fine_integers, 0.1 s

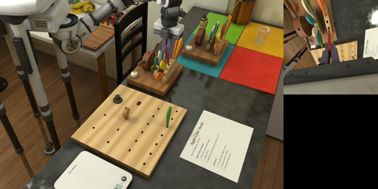R 710 -97 220, 0 0 -100, 92 -39 0, 5. Base. Camera 691 -1056 844, -6 73 -68, 99 10 2
71018,-9730,22001,-26154,-17353,-56,504,0,0,0

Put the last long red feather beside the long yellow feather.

71117,-9745,21801,-26154,-17357,-53,4,-17,-11,0
